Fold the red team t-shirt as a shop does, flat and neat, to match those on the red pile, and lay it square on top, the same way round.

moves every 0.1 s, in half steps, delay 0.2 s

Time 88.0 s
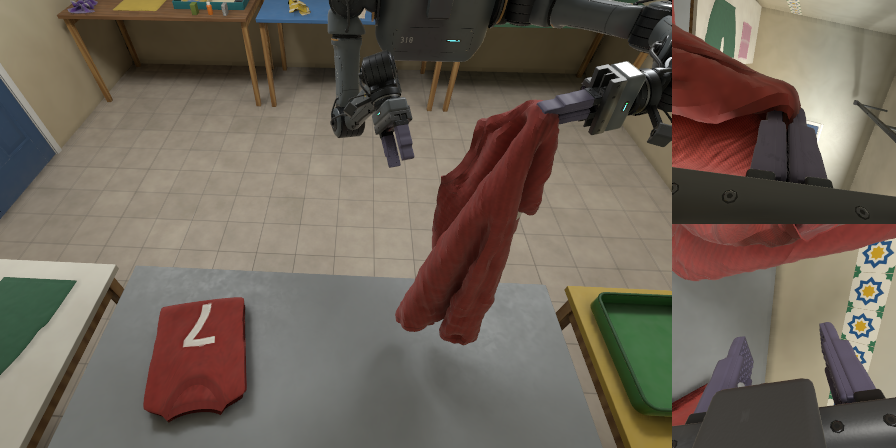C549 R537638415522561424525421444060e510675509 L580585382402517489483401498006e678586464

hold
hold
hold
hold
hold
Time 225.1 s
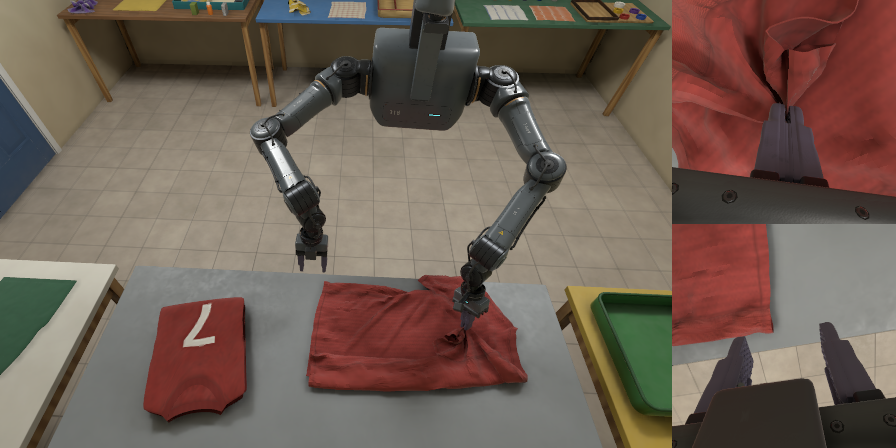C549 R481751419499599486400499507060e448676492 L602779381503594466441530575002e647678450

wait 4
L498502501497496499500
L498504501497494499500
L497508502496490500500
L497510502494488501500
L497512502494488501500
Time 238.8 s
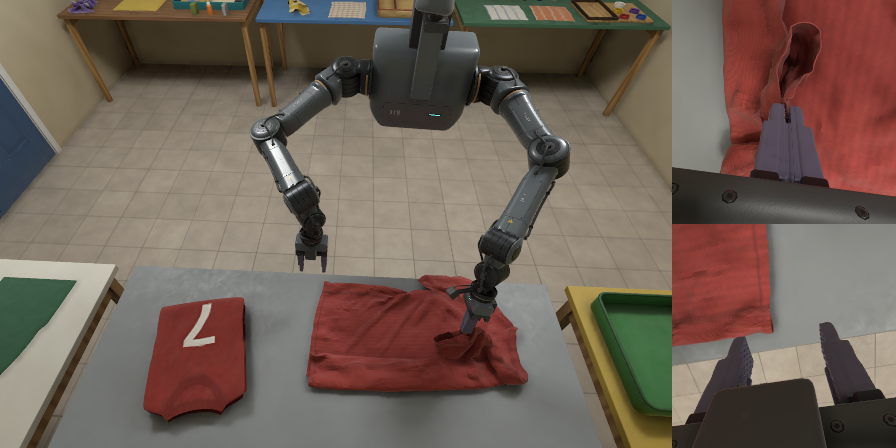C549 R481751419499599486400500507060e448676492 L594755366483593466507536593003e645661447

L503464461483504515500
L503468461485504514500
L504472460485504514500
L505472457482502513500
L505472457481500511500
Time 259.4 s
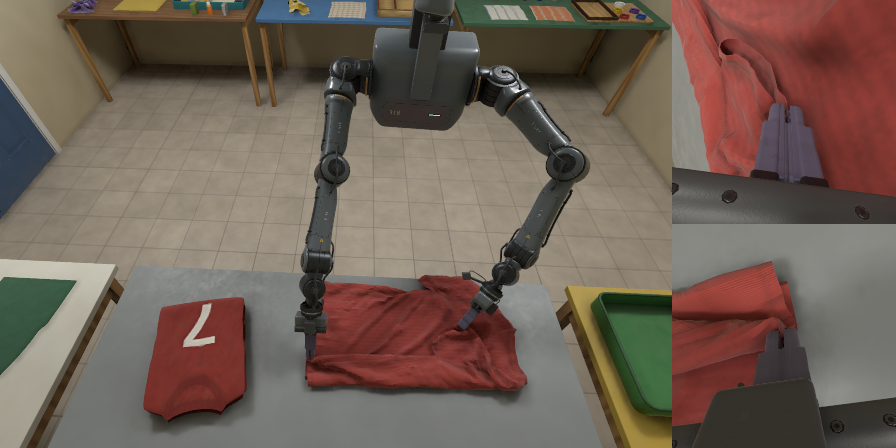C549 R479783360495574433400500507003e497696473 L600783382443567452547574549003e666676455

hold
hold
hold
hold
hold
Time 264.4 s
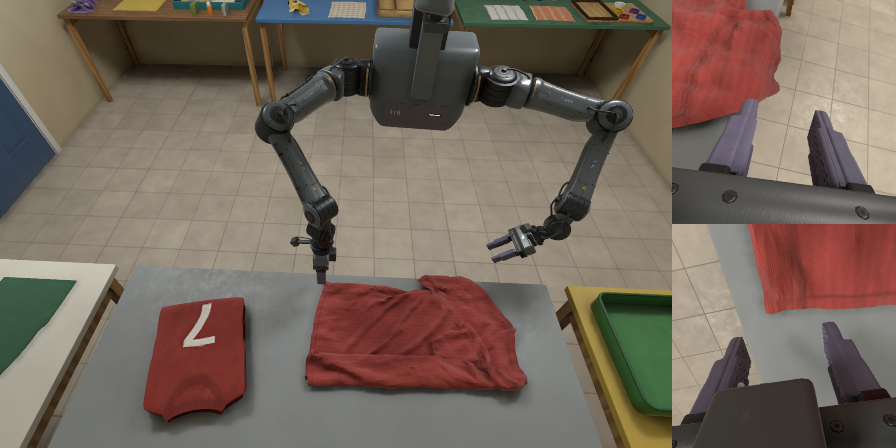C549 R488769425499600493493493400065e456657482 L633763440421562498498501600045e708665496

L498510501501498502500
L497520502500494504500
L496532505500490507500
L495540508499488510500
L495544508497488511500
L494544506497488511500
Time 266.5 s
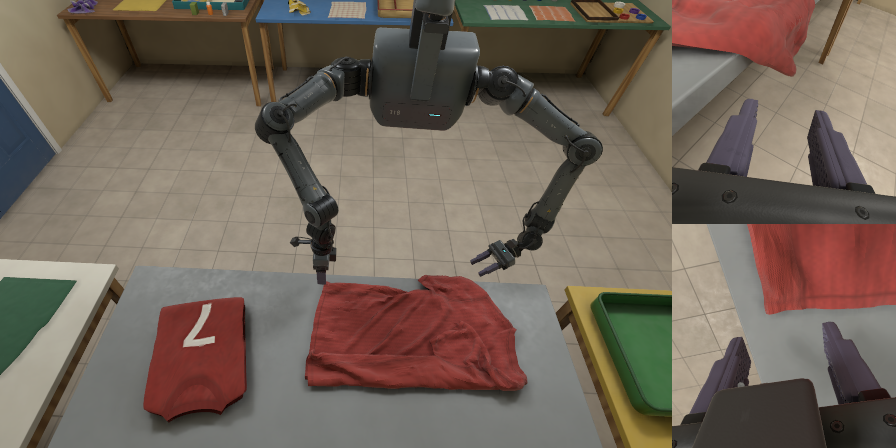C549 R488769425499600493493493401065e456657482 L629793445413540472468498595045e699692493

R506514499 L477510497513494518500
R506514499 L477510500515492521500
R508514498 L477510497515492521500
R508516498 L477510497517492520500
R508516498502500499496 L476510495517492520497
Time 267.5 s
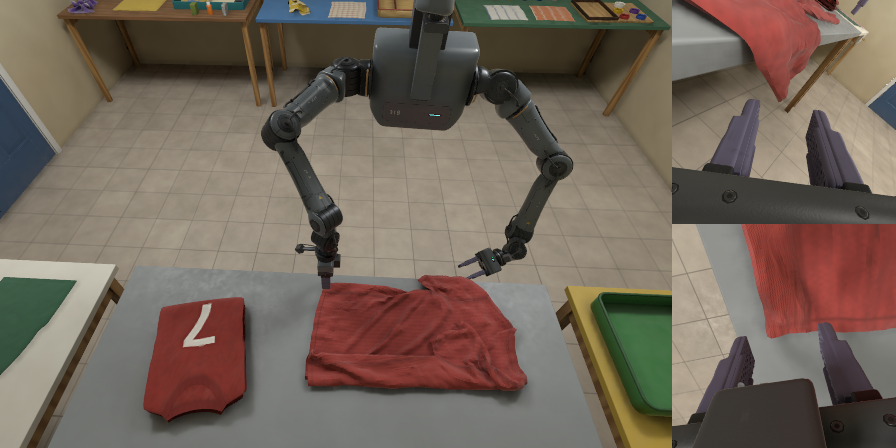C549 R492777424500600494493494400058e461662478 L617798443407514467464459584042e686715499

R504508500 L489506497509494511500
R502506499 L495502499
R500502500
L500502500500500500500
hold
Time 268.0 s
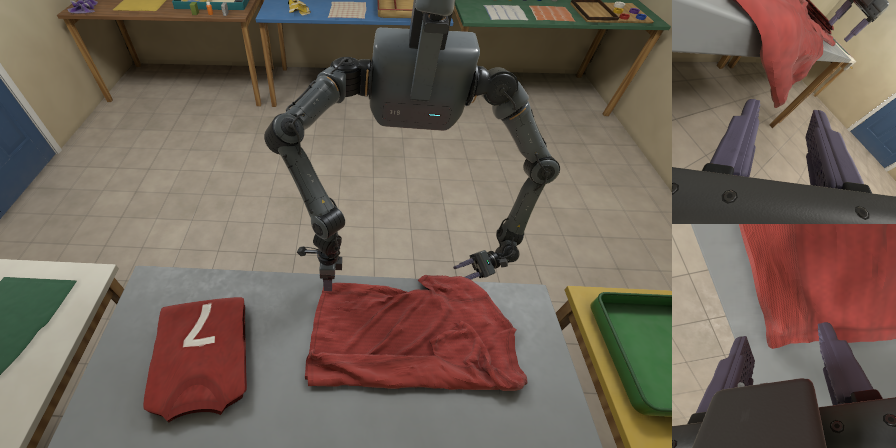C549 R493779424500600496493496400058e463663477 L614800443407509464465451580042e682720502

hold
R500502500500500500497 L495500499
R500504500500500500495 L488500495
R498508501 L480502491
R499510503498500501494 L475504489
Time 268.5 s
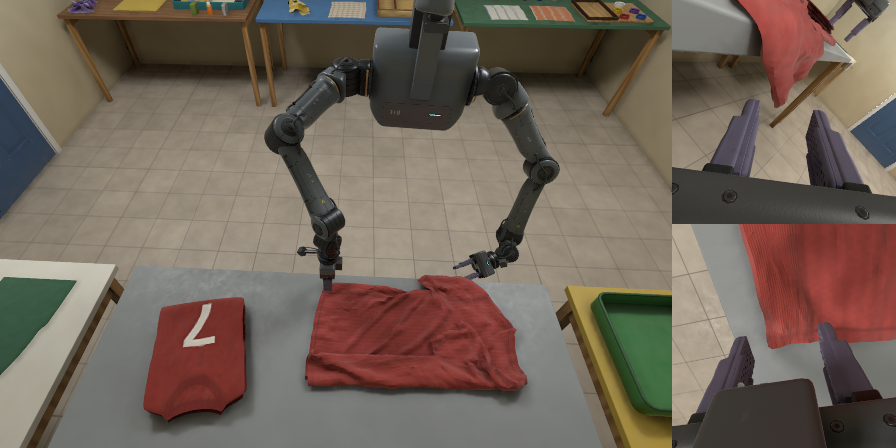C549 R493779424500600496493496400056e463663477 L613800442407509464465451579042e681720502

R499510503 L474504488
R499510503 L474502488501500502500
R499510503 L474502488
R499510503500500500496 L472504489
R499512503 L473504490
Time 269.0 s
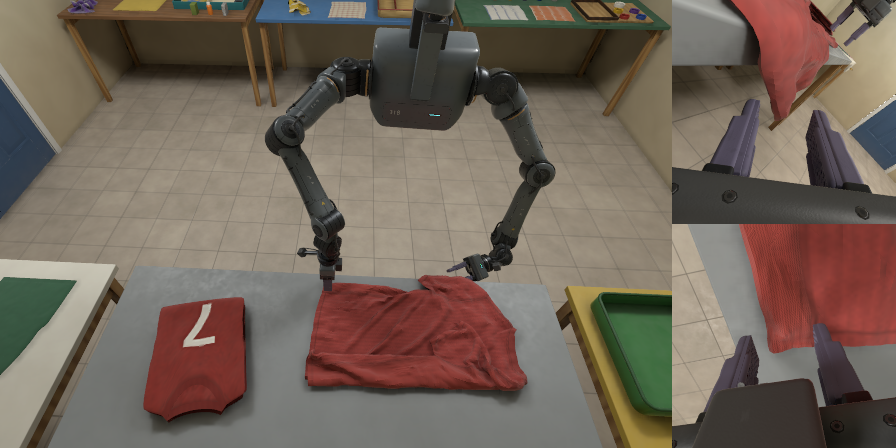C549 R492782425499600495493495400050e463665477 L606801439407508464465450579042e677722499

R501510502 L475502489
R500508500 L480502491502500499500
R500506500 L486502492
L493502497
hold
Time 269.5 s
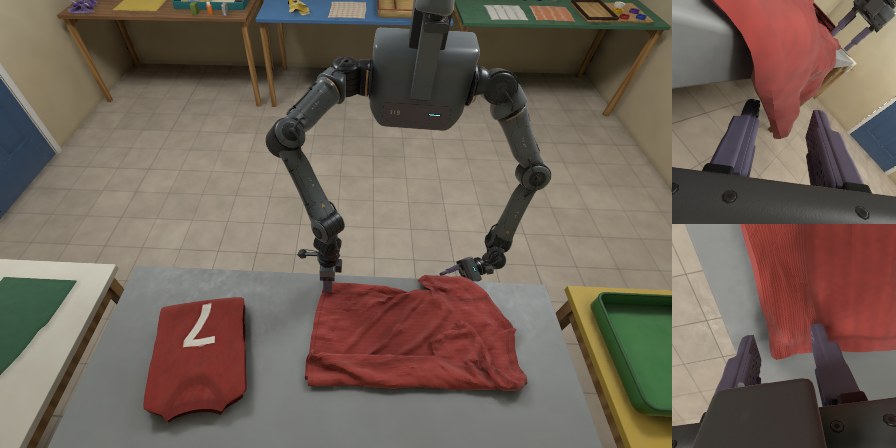C549 R492784425499600495493495400046e463667477 L600801437407509464465450579042e674723497

hold
hold
L500500500500500500479
hold
hold
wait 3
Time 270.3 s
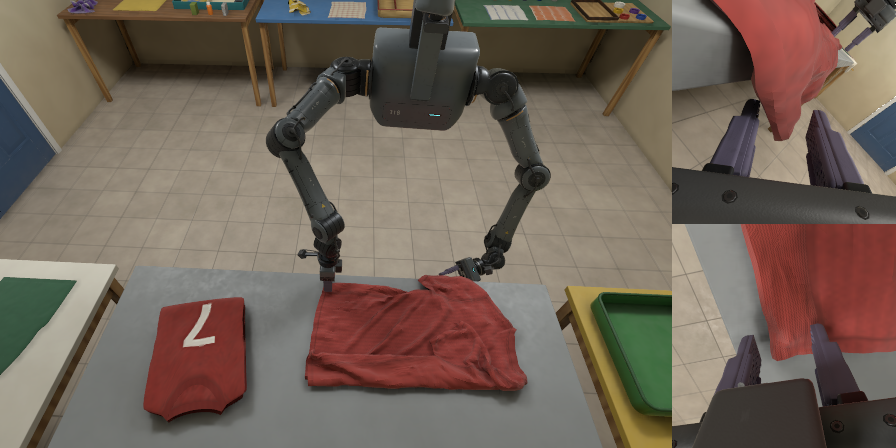C549 R492784425499600495493495400046e463667477 L599802437407509464465450579033e673723497

hold
hold
L500500500500500500490
L500500500500500500490
L500500500500500500490
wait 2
L500500500500500500495
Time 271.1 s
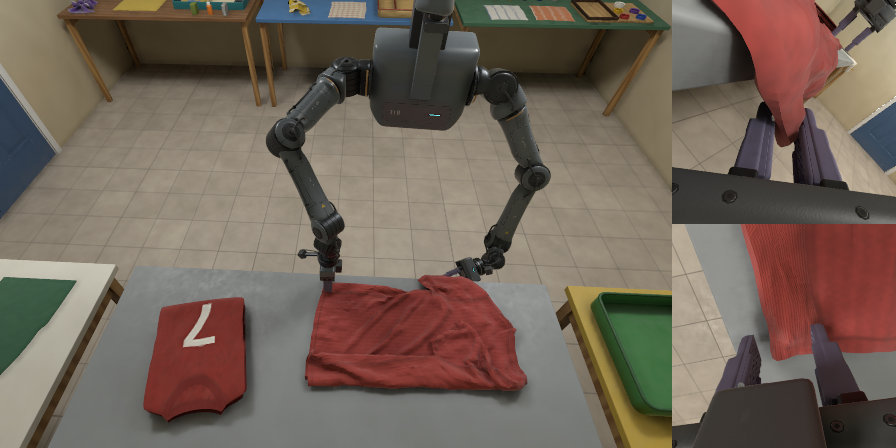C549 R492784425499600495493495400046e463667477 L599802437407509464465450579013e673723497

L500500500500500500495
hold
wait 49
R500504500
R500506500
R500510500499500498500
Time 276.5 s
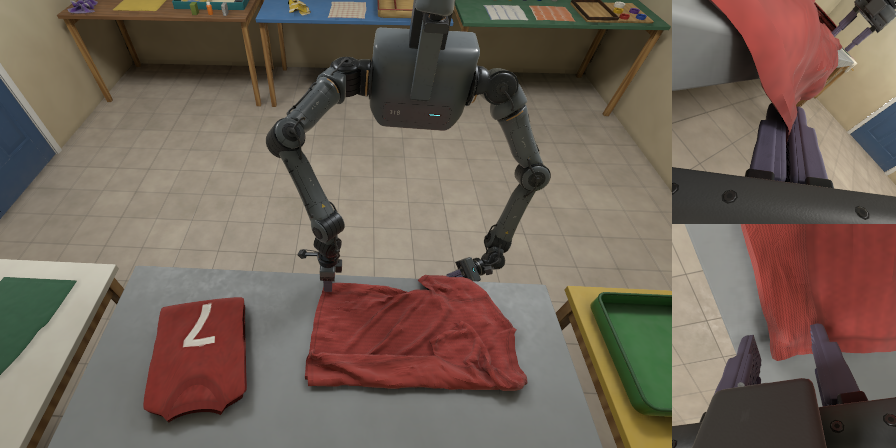C549 R492785425499600495493495400046e463667477 L599802437407509464465450579007e673723497

R500512500
R500510500
R502510499
R502510499
R500510500e499514503
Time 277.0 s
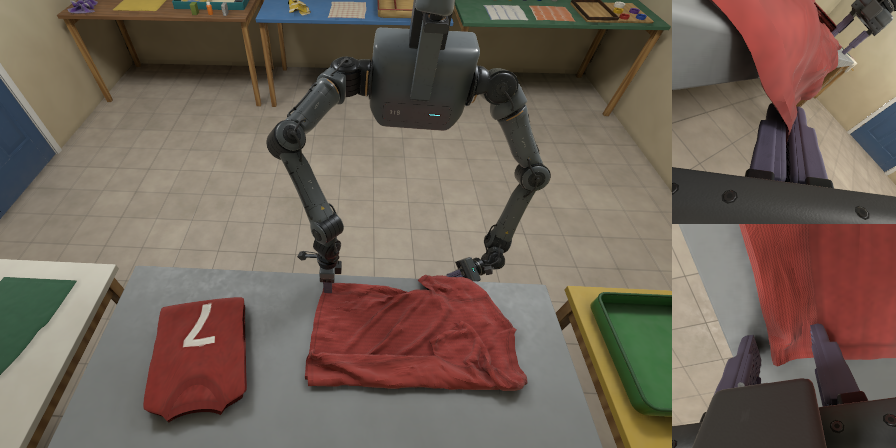C549 R492787425500600494493494400046e464669477 L599802437407509464465450579007e673723497

R500508500e495516508
R500500500e500496500
Re504488495
hold
hold
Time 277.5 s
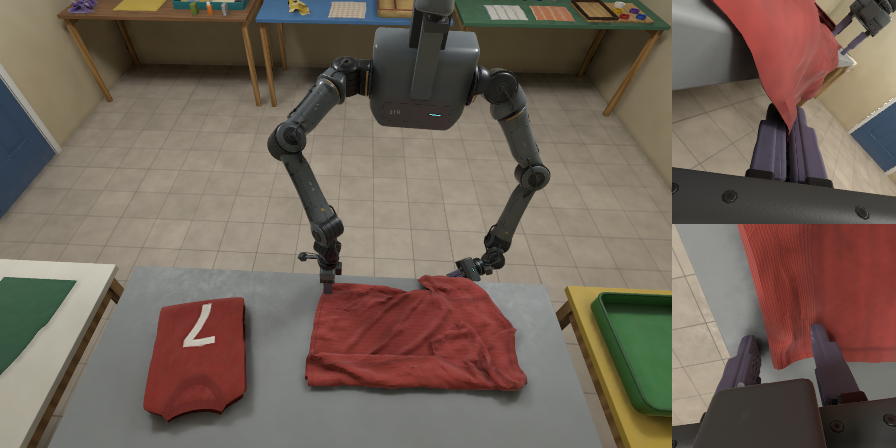C549 R493788425500600495493495400046e464669477 L599802437407509464465450579007e673724497

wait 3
R498502501
R498504501
R500506500
R500508500
R500506500498500501492
hold
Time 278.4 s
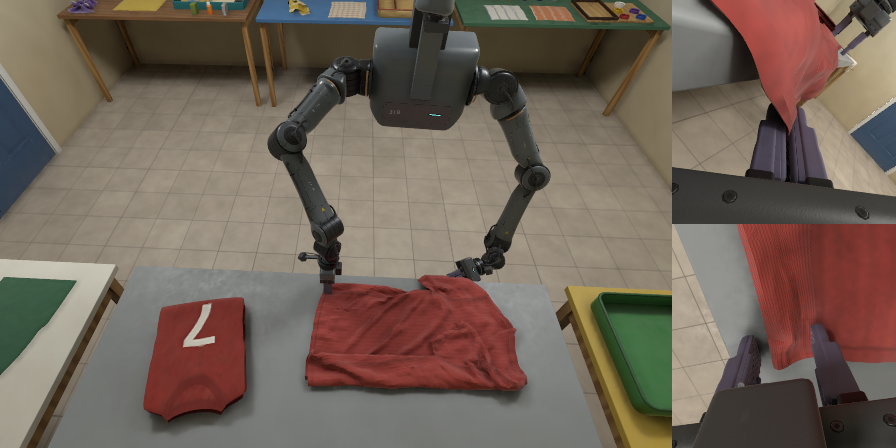C549 R493788425500600495493495400046e464669477 L599802437407509464465450579007e673723497

hold
hold
hold
hold
R499504498500500500493
hold
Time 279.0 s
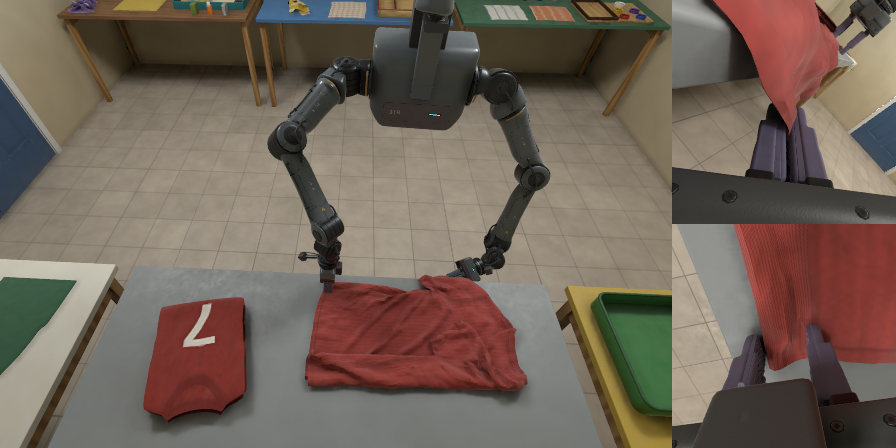C549 R493788425500600495493495400038e464669477 L599802437407509464465450579007e673723497

R500506500
hold
R500506500500500500494
hold
R500506504500500500500
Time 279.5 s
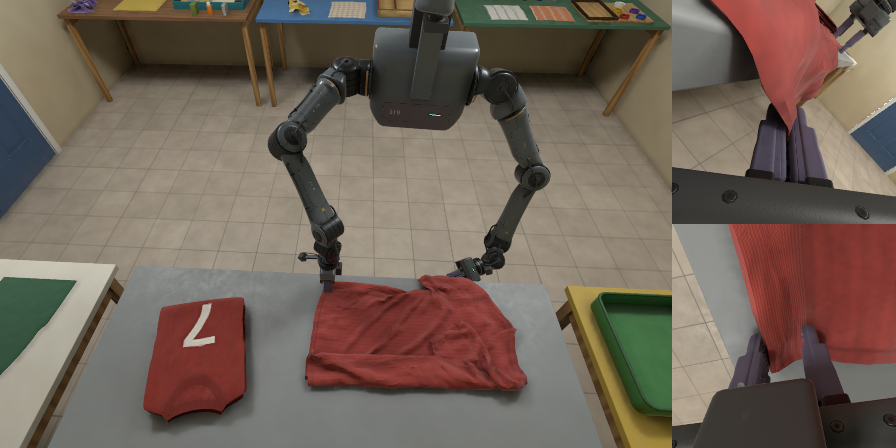C549 R492788425500600494493494400025e464669477 L599802437407509464465450579007e673723497

hold
R500508504500500500493
hold
hold
hold
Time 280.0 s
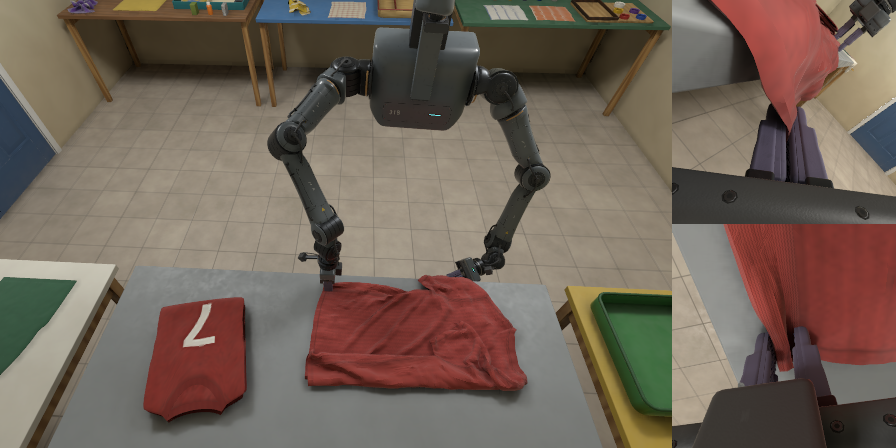C549 R492788424500600493493493400018e464669477 L599802436407509464465450579007e673723497

R499508505502500499494
hold
R500508507
hold
R500508507503500501495
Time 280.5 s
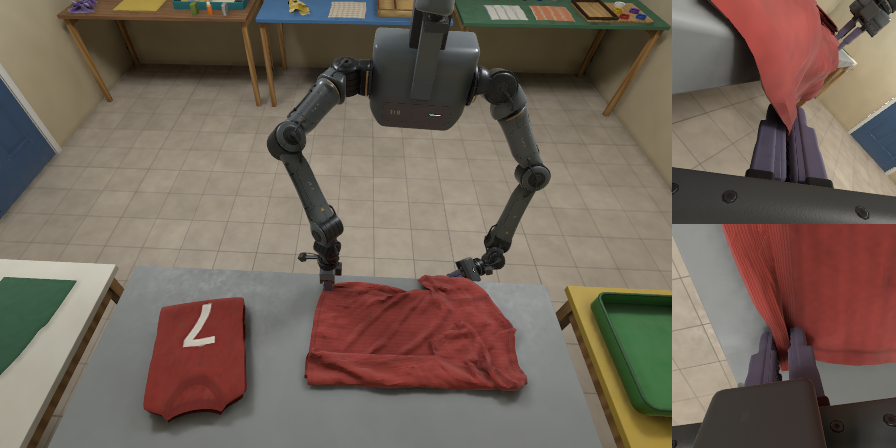C549 R492788424500600493493493401013e464669477 L599802436407509464465450579007e673723497

hold
hold
hold
hold
hold
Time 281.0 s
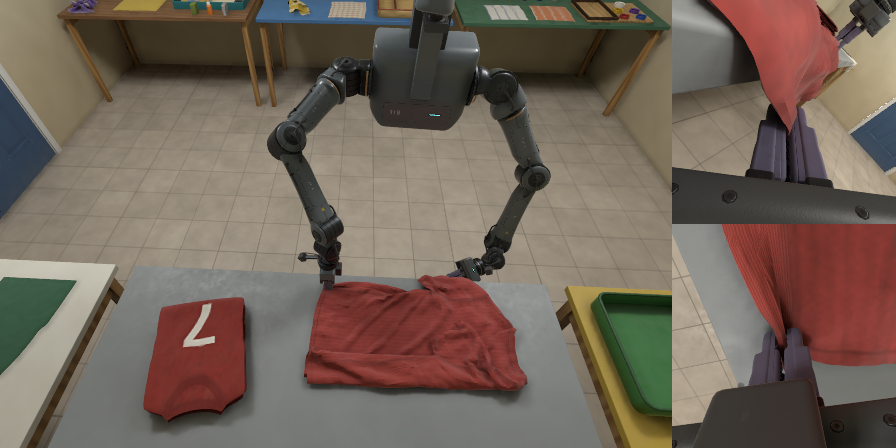C549 R492788424500600493493493400008e464669477 L599802436407509464465450579007e673723497

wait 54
R500506507 L501496506505500501500
R500504507 L502492511514500503500
R500502507 L503488517520500507500
R498500508503500501500 L502482520527500510500
R497496507 L502480520528500509500
R498494504502498499495 L503480517528500509500
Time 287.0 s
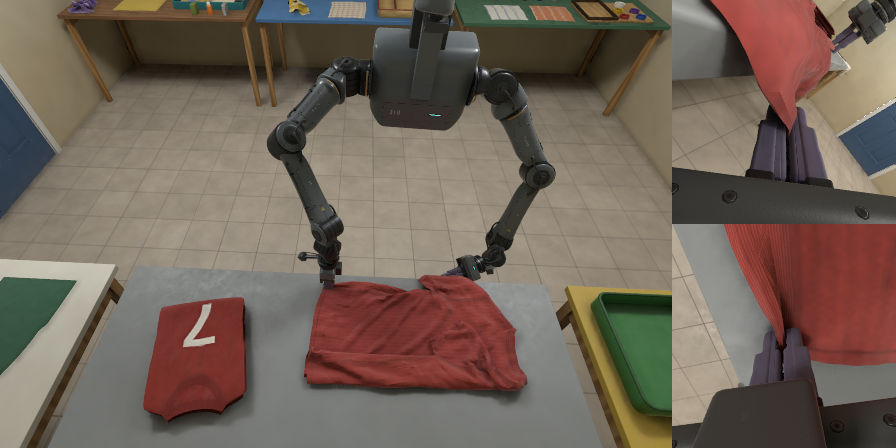C549 R492788425500600494493494400006e463669477 L600799440407510465467437570007e679720498

R499494503 L502482515528502511500
R498494504 L501482513528502511500
R495494503503500501500 L502482511528500509500
R497494502 L502482508528500509500
R497494502 L503484505528500509500
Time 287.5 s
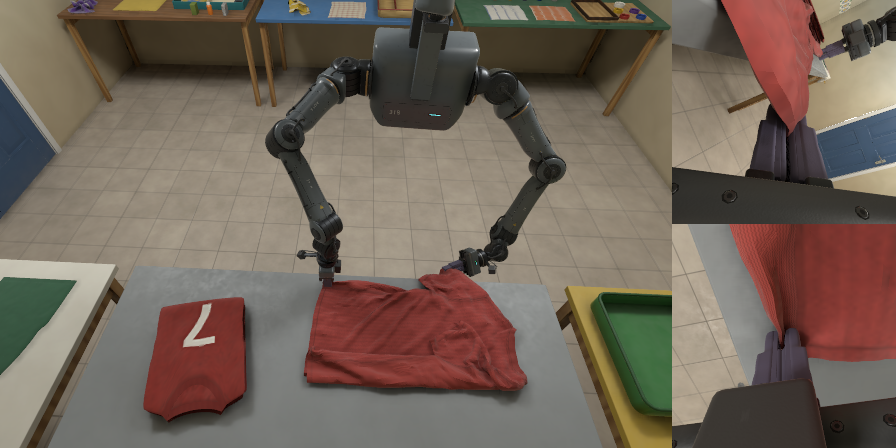C549 R491786426500600496494496400004e462668478 L600794444406510469474418550007e685715499

R495494503 L500484504528500509500
R493496504 L501484506529500506500
R493496504 L501484506529500506500
R493496504 L502484503527500507500
R493496504 L502484503527500507500
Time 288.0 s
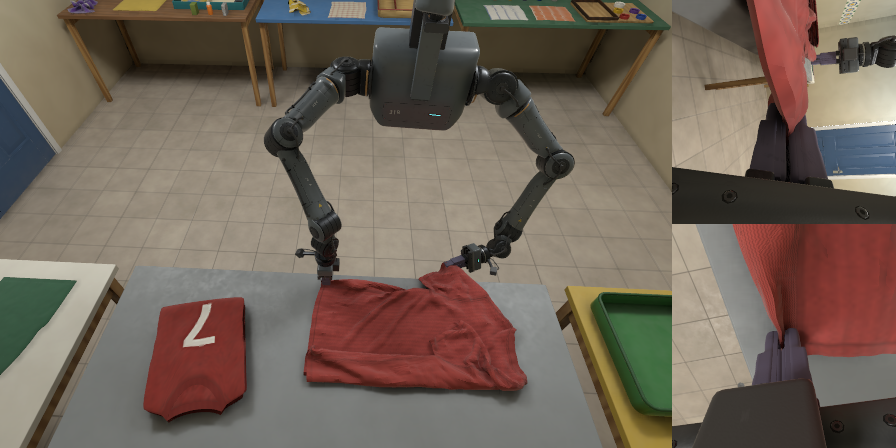C549 R490785427500600496494496400004e461667479 L601789445405512471480405525007e690710499

R493496504 L502484503529500506500
R493496504 L501484502530500508500
R494496501 L501482502528500509500
R494494501 L501480502527500507500
R496494500 L502480499528498504500
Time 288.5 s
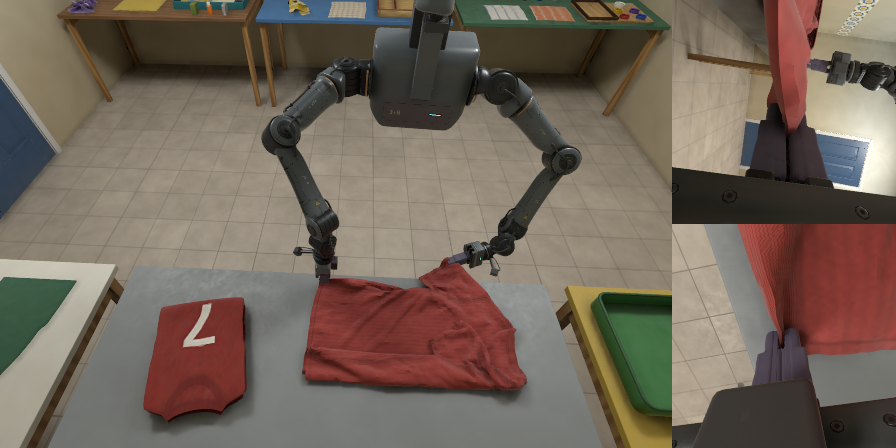C549 R488784428500600496494496400004e459666480 L601784446404513475487401498007e693707500

R497494499 L502478496530498503500
R498494497 L502476492530498503500
R497492495 L501474486530498503500
R496492493 L500472481530496503500
R496492493 L500470477530496503500
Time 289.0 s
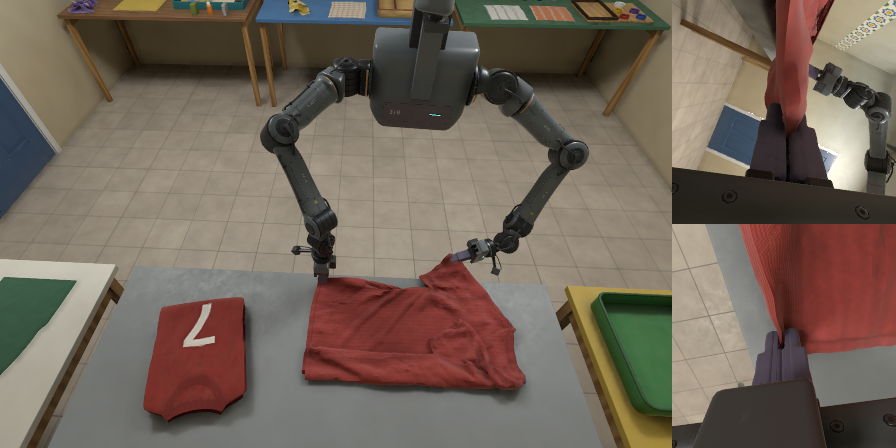C549 R488782428500600496494496400004e459665480 L602778444404517477490405470007e697702500

R498492492 L501470474529498501500
R497492490 L499468470527498503500
R496492489 L499468468530496503500
R497492488 L499468468530496503500
R497492488 L499468468529498501500
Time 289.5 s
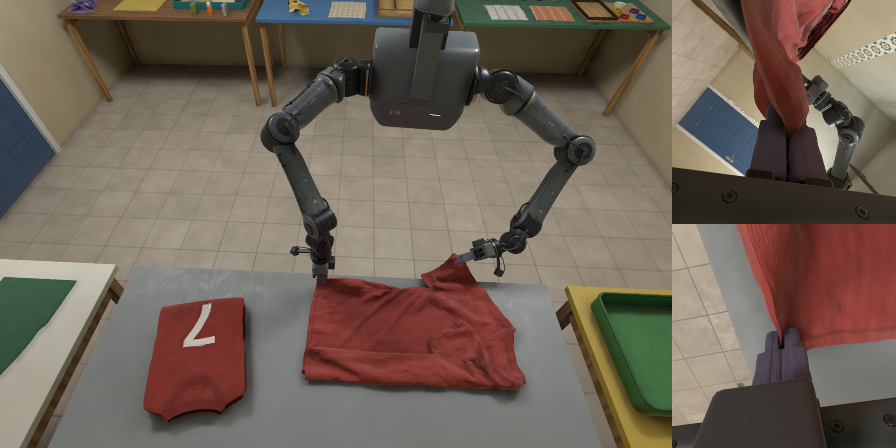C549 R486779425500600496494496400004e459664479 L602769436404521479494418444007e699697498

R497492488 L498466466529498501500
R499492487 L498468466530496503500
R500492488 L498470469530496503500
R498490489 L498472469526492501500
R497490488 L498472466525488499500
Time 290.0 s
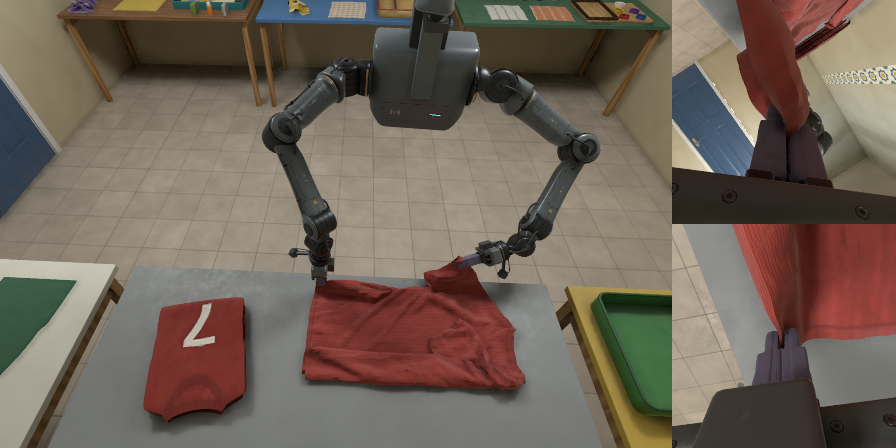C549 R486777422500600496494496400004e461663478 L601760427405524483498437422006e699694494

R499492487 L498472466527486498500e504484491
R501492486 L500472465525484499500e504484491
R500490484 L502472464525484499500
R498492485 L499474463525486499500
R498492485 L496472463525486499500
